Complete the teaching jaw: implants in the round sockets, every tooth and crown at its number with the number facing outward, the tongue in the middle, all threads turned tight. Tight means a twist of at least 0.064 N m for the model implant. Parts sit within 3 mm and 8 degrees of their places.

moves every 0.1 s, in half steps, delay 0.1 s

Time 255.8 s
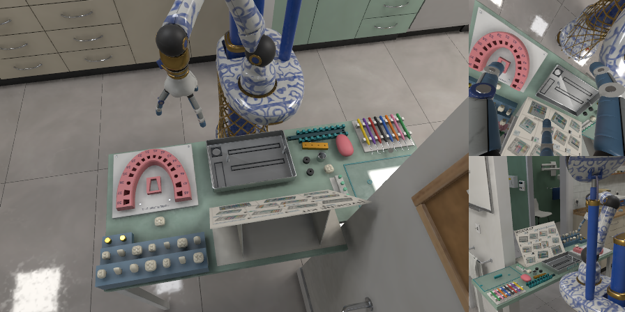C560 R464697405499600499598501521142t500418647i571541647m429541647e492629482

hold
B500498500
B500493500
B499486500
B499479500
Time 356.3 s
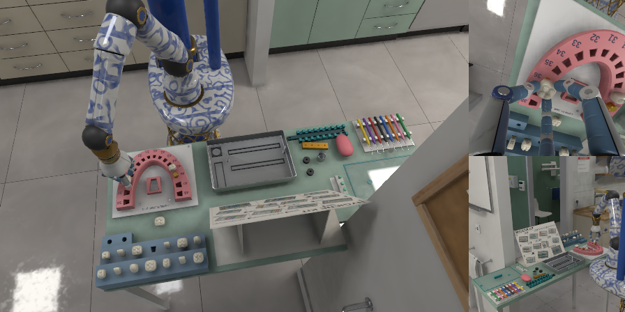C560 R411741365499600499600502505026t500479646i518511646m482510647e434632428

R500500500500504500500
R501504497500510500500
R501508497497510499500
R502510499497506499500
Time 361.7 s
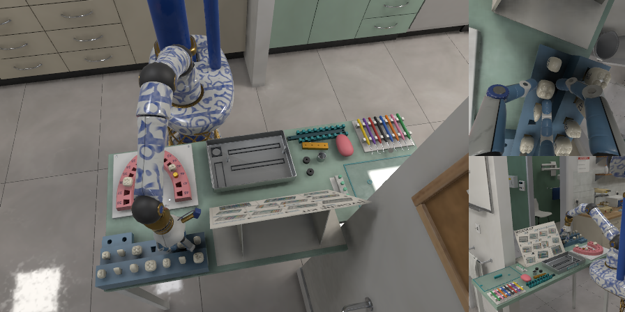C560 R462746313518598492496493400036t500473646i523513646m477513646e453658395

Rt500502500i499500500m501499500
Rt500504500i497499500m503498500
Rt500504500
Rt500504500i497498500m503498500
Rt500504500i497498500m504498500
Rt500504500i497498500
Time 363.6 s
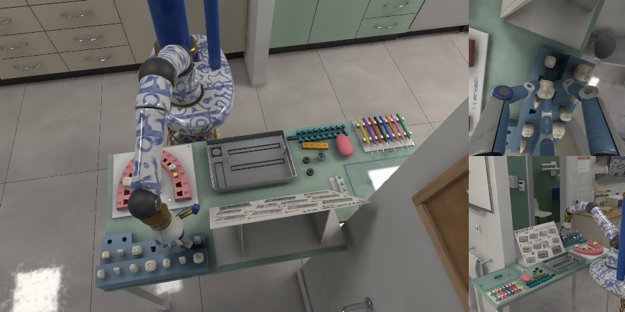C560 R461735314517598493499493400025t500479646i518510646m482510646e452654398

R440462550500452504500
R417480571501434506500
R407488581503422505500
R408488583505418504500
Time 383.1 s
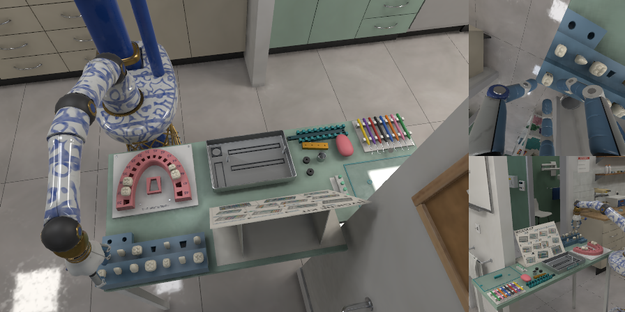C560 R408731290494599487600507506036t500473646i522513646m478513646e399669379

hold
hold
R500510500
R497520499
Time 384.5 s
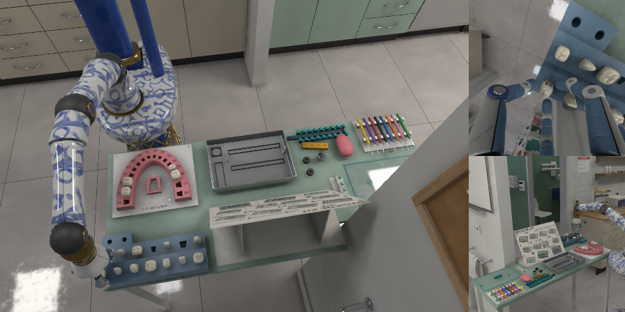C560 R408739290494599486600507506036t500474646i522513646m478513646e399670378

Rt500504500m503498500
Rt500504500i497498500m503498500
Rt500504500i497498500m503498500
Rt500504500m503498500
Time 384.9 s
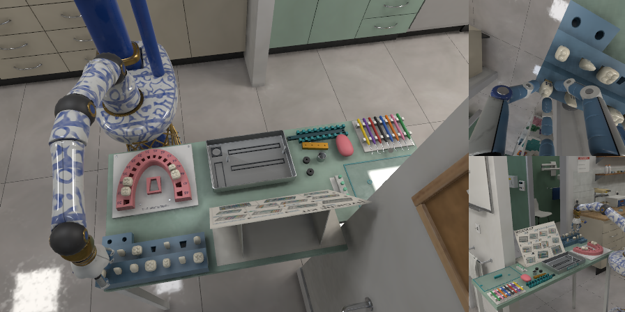C560 R408739290494599486600507506027t500479646i519511646m481511646e399670378

Rt500504500i497498500m504498500
Rt500504500i497498500m504498500
Rt500502500i497498500m504498500
Ri498499499m502498499
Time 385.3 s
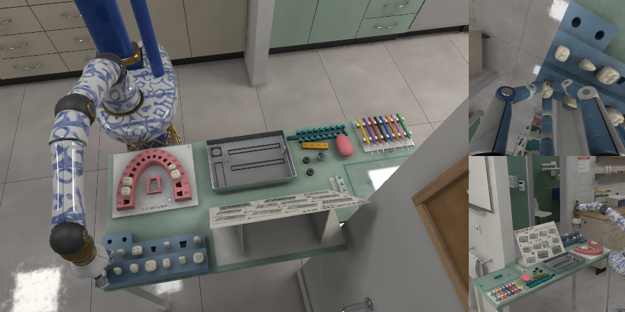C560 R408738290494599486600507506020t500483647i516509647m485509647e399670378

Rt500506497i493496496m507496496
Rt500510495i488493493m512493493
R500496500i489494494m511494494
R501488502t500507497i492495496m508495496
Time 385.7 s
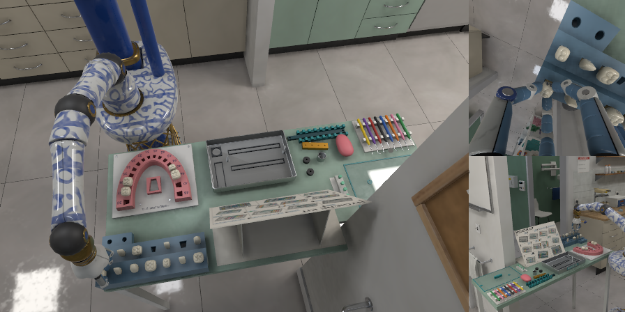C560 R408738290494599486600507506018t500484646i515509646m486509646e399670378

R501480502
R500474500
R500468500
R500462500
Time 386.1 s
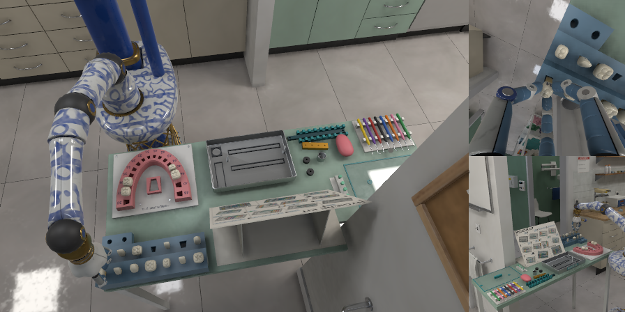C560 R408733290494599486600507506018t500484646i515509646m486508646e399669379

R504456507500504500500
R509450522500508500500
R521458550502516499500
R534480584502524499500
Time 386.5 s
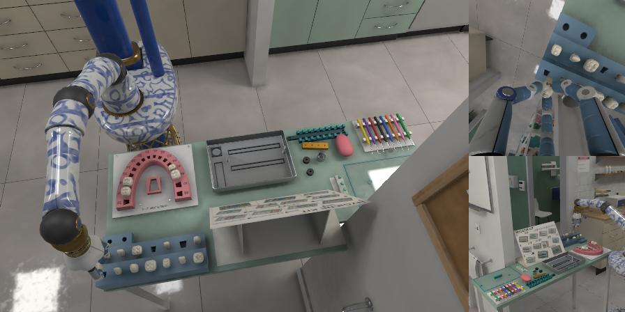C560 R411723295494599487600506499018t500484646i515509646m486508646e400660384

R542494604502528499500t500508496i491494495m509494495
R544498612502532499500t500509496i489494495m510494495
R545502610504534498500t500510495i488493494m511493494
R546502609504536498500
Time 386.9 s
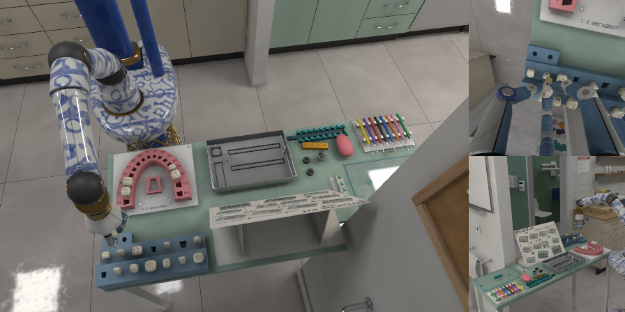C560 R420723319492599488597505476017t500484646i515509646m486508646e403641402

R545500607504538498500
R545500610504538500500
R544502608503538501500
R545502607503538501500
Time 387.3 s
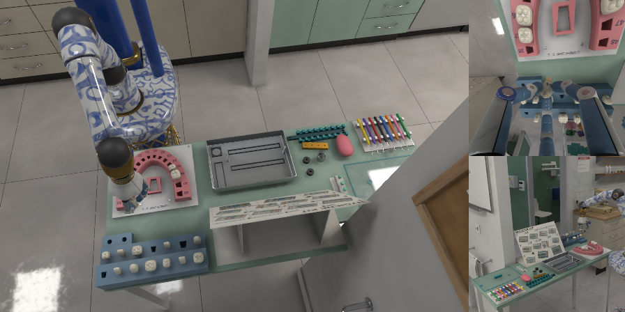C560 R429724343490599491586504449017t500484646i515509646m486508646e405631418

R546502609503536501500
R545502607503534501500
R545502607503534501500
R545502607501530502500
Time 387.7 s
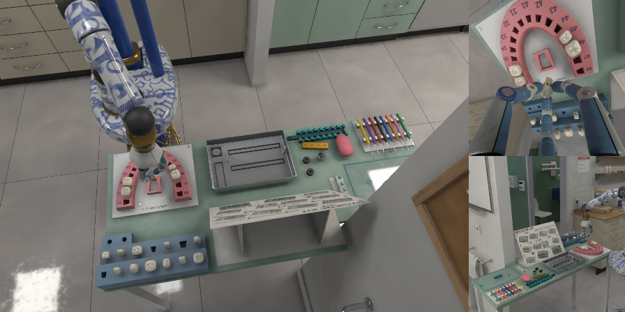C560 R439724368488599494569504428017t500484646i515509646m486508646e405626432

R540514592501526502500
R527538562503520501500
R516554532502512499500
R506554512
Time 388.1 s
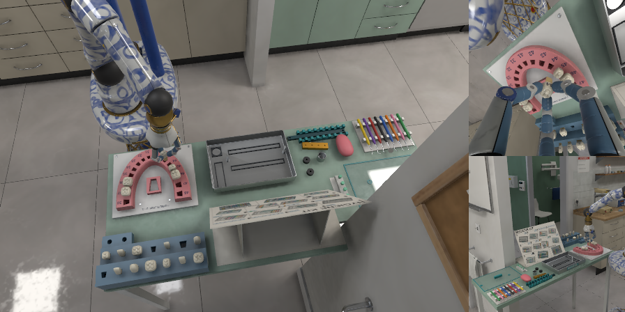C560 R445732383487599496557504418017t500484646i515509646m486508646e407626435

R501538502
R500522500
R500510500
hold
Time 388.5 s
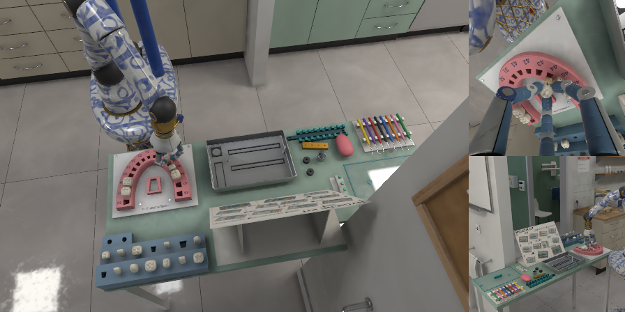C560 R445738383487599496557505418017t500484646i515509646m486508646e409627433

hold
hold
R498500501499502498500
R497504504496506493500
R496506505494506492500
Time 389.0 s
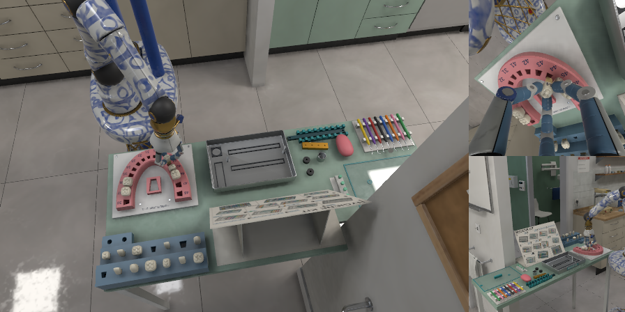C560 R445738383489599495556502417017t500484646i515509646m486508646e408626433

R497508504
R500510500
R502512499
R500512500
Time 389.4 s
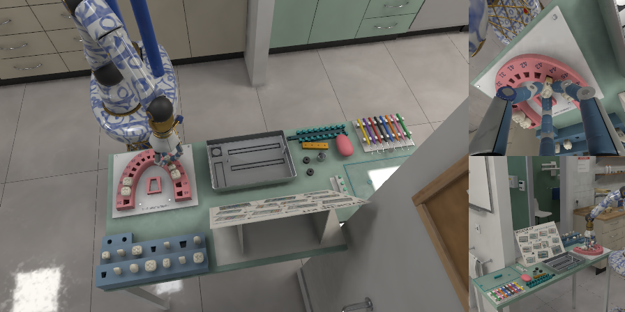C560 R445740383491599494555500416017t500484646i515509646m486508646e408626433

R500510500
R499510498i489492494
R499510498
R500510500
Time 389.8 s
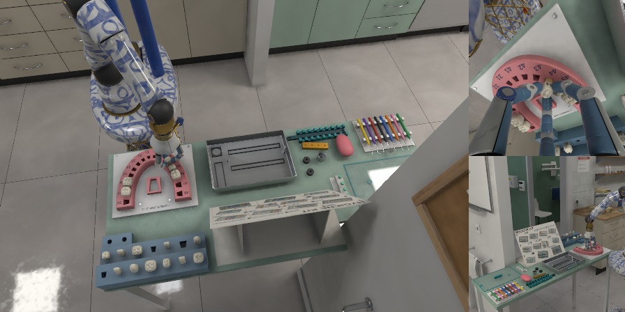C560 R445743383491599494555500416017t500484646i515508646m486508646e409627432

R500510500
R500512500
R500510500
R499506498
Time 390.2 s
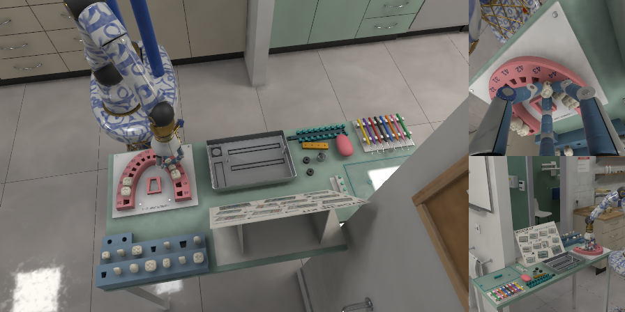C560 R445745383491599494555500416017t500484646i515508646m486508646e410628430

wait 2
Rt500508496i490494495m509494495
Rt500503499i496498499m503498499
Rt500499500i501500500m499500500
Rt500499500i501501500m499501500
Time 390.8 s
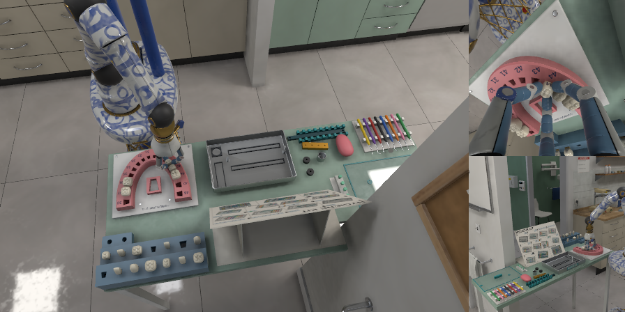C560 R445746383491599494555500416020t500482646i517509646m485509646e410628430

Rt500498500i502501500m499501500
Rm499501500
hold
Rt500499500m498501500
R500498500t500498500
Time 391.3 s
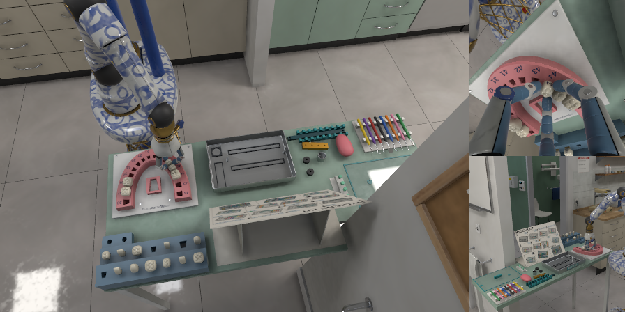C560 R445746383491599494555500416023t500481646i518510646m484510646e410628430

R500486500
R502470499i500501500m499500500
R504452494501492497500
R508442480503484496500
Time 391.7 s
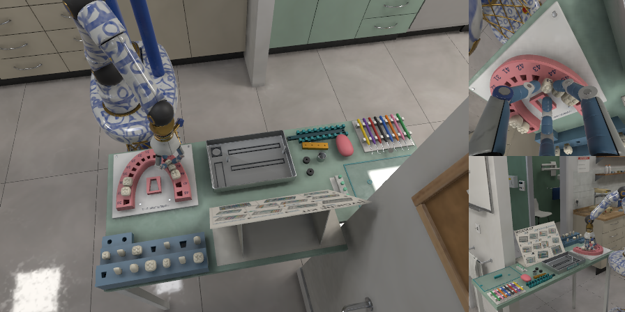C560 R445741383491599494556500417026t500479646i518510646m482510646e408626434

R520454447502472495500
R536474412500458491500
R542486393499448489500
R541490391499444489500
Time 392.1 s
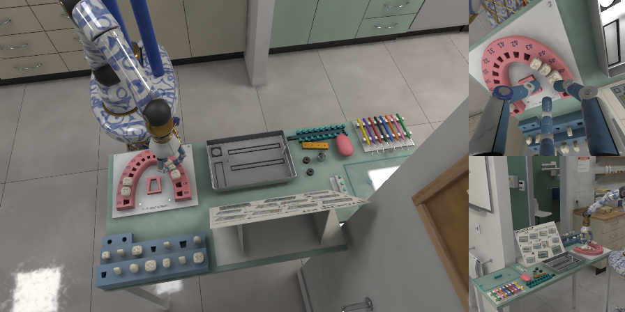C560 R451732369498600493575497434026t500479646i518511646m482510646e409629426

R541492391494440488500
R542494393491440487500
R542492393491440487500
R543492391489440488500
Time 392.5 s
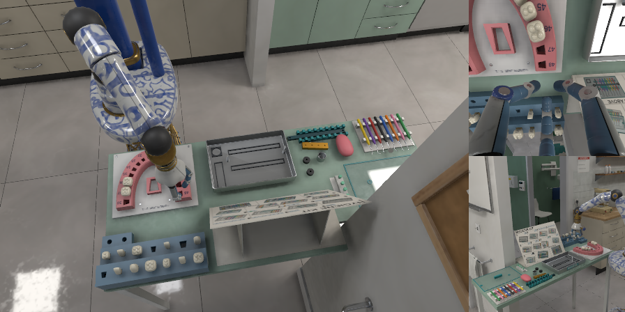C560 R461730345509599492596489473026t500479646i518511646m482510646e411638409

R543494391487444488500
R541496396487448488500
R534510413488458490500
R525526434489470492500
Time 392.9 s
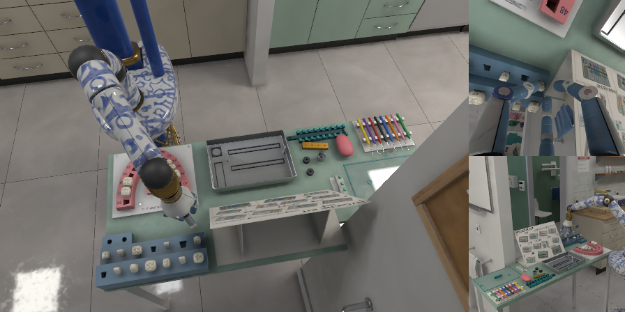C560 R471729322520598492597481515026t500479646i518511646m482510646e414653392

R517534462493482495500
R507534487495490498500
R502524499
R500512500
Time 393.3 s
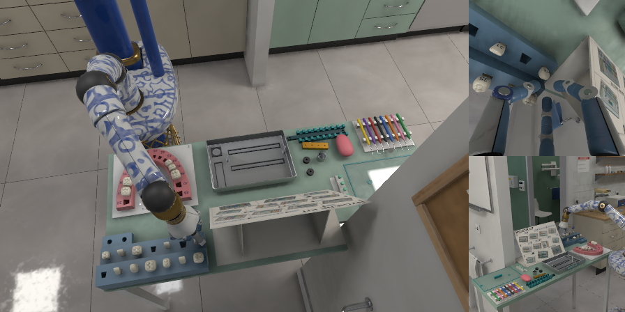C560 R473735316523597490594480528026t500479646i518511646m482510646e414659388

hold
R500502500
hold
hold
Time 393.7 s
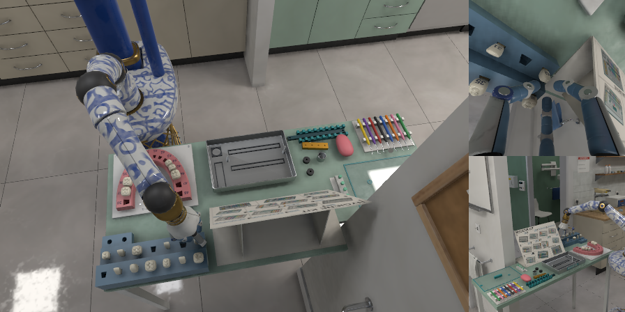C560 R473737315524597490594480528026t500479646i518511646m482510646e414659388

R500506500
R498516501
R498522501
R500524500
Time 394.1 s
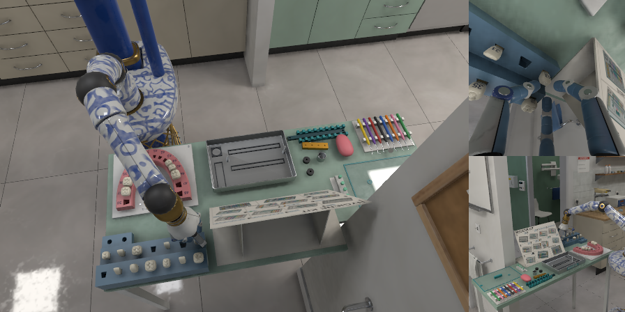C560 R473740316524597490594480528026t500479646i518511646m482510646e414660387

R500526500
R500522500
R500516500
R498510501
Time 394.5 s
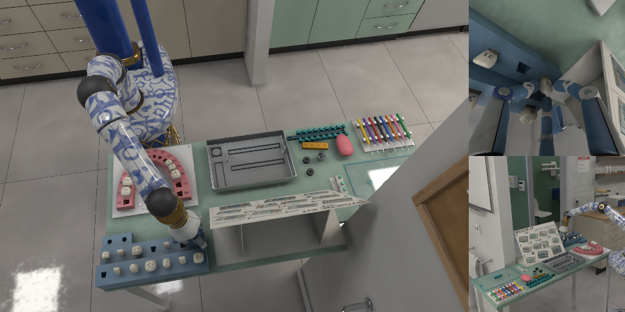C560 R473744315524597490594480528026t500479646i518511646m482510646e415661386

R498504501
R500500500
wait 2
Rt500502500i498499500m502499500
Rt500504500i496497500m504498500
Rt500504500
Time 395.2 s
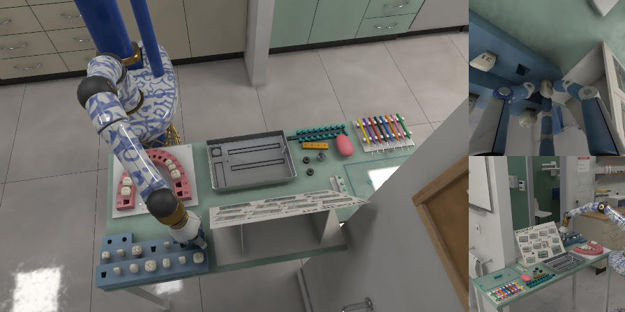C560 R473745316524597490594480528022t500481646i517510646m484510646e415661386

Rt500504500i496497500m504498500
Rt500504500i496498500m504498500
Rt500501500i499499500m501499500
Rt500504498i494496497m506496497
Rt500508495i489493493m511494493
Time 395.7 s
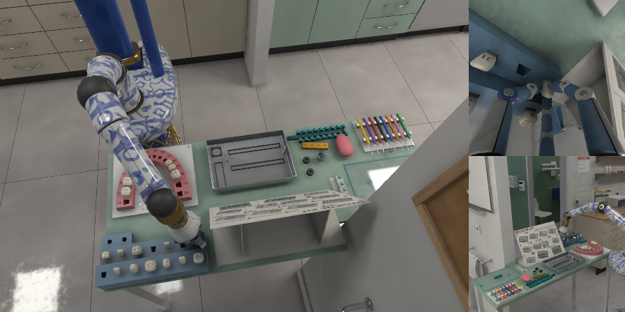C560 R473745316524597490594480528017t500483647i514508647m486508647e415661386

Rt500511495i486492492m513492492
R500492500t500510495i487493492
R500484500
R500476500
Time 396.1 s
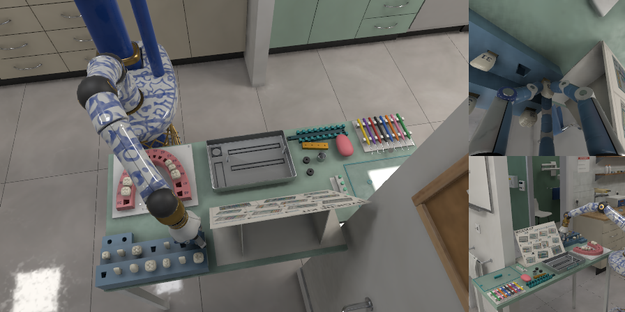C560 R473744315524597490594480528014t500485646i513507646m487507646e415661387

R500470500m512494493
R500462500
R497456504502502499500
R492450520502508499500
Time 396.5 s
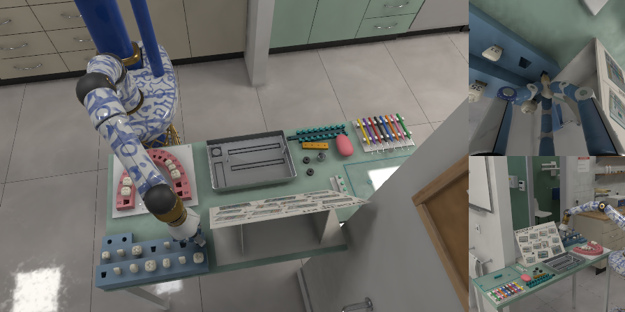C560 R473737316524597490594480528014t500485646i513507646m487507646e414658388

R482450540500514500500
R468462574501522502500
R457480600502528504500
R452490612504534503500
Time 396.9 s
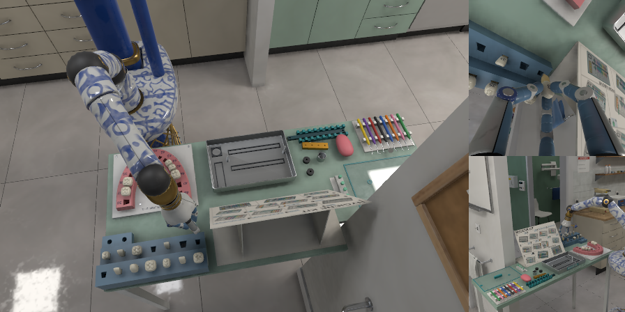C560 R468728327522597487597480515014t500485646i513507646m487507646e409642402

R450490618503538501500
R450490618503538501500
R450490618504538503500
R451492615504540503500
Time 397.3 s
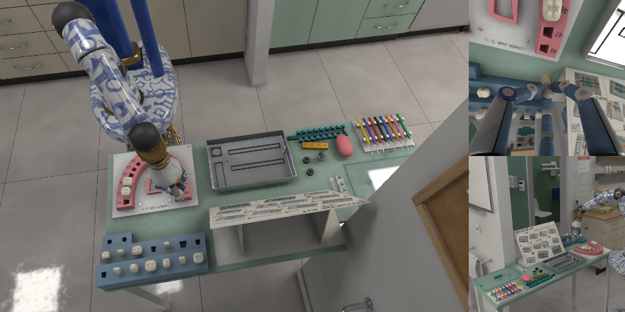C560 R457726353518597481597479487014t500485646i513507646m487507646e403628427

R451492615501538502500
R451490615500536500500
R452494609502532499500
R464518588502526499500
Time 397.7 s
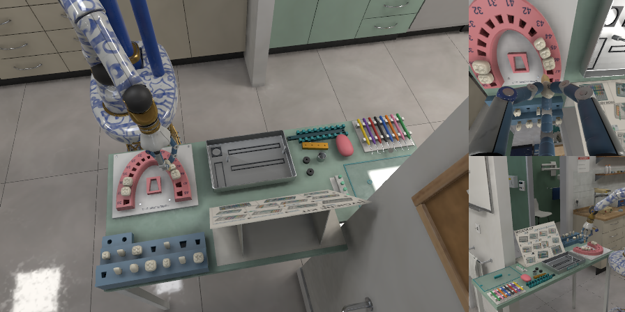C560 R445724377513596476589478461014t500485646i513507646m487507646e396622453

R477544557501518502500i487494494
R489554528
R496548509503502501500
R498532501
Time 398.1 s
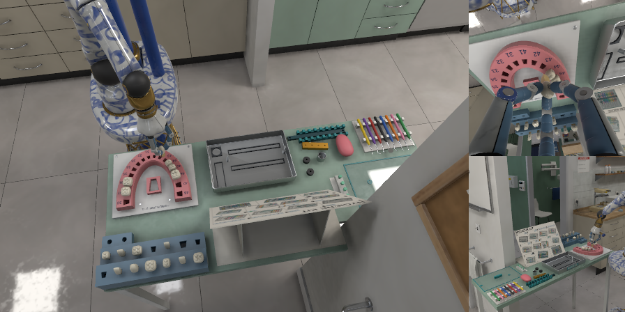C560 R441733388510596475585478451014t500485646i513507646m487508646e396622453

R500516500
hold
hold
hold
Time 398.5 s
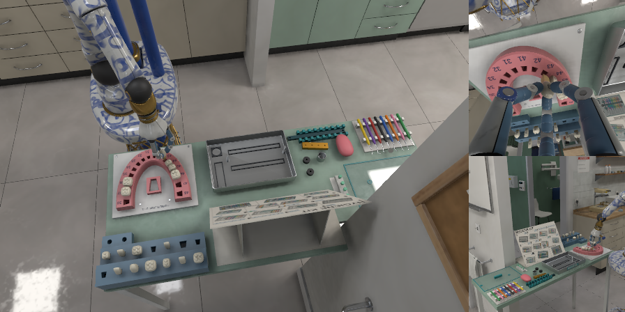C560 R441736388510596476585479451014t500485646i513507646m487508646e397622452

R500502500
R502504499501498497500t500509496i486494493m512494494
R502506499
R500510500
R498510501
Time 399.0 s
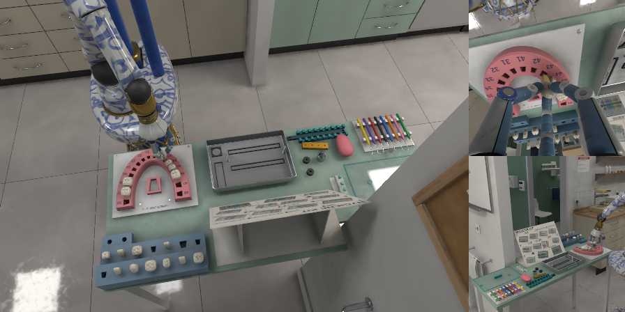C560 R441738388512596476585478452014t500485646i513508646m487508646e397622450

R500510500
R501510502
R501512502
R498510501
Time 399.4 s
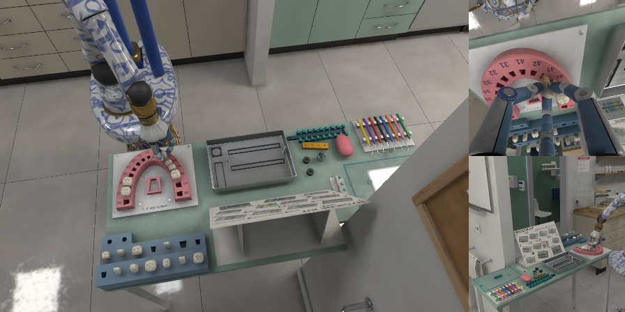C560 R441740388512596476585478452014t500485646i513508646m487508646e398623448

R498510501
R498510501
R500510500
R500512500
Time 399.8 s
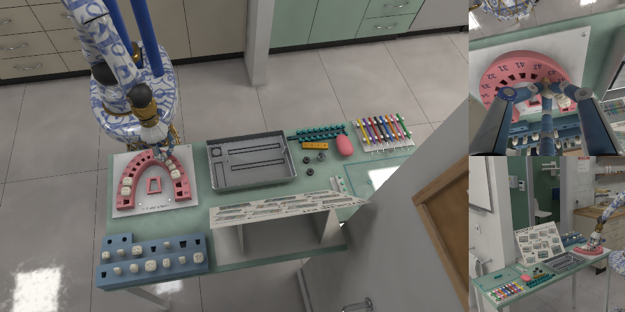C560 R441743388512596476585478452014t500485646i513508646m487508646e398623446

R500512500
R500510500
R501508502
R499506503
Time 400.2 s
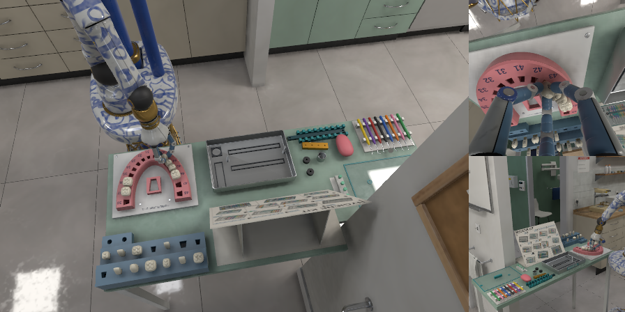C560 R441745388512596476585478452014t500485646i513508646m487508646e399623444

hold
hold
R500502500502500499500t500506498i491495495m509496496
Rt500502499i497499499m503499499
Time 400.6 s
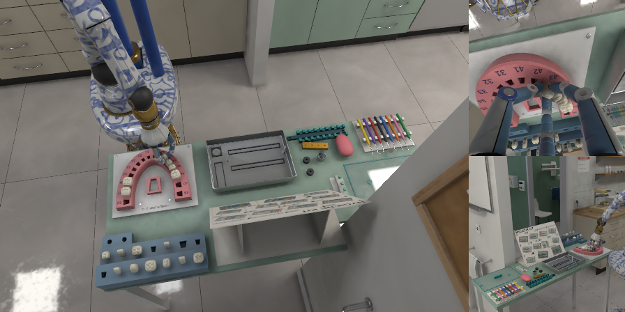C560 R441745388512596476585478452014t500485646i513508646m486508646e399623444

Rt500499500i501500500m499500500
Rt500499500i501501500m499501500
Rt500498500i502501500m499501500
Rt500498500m499501500
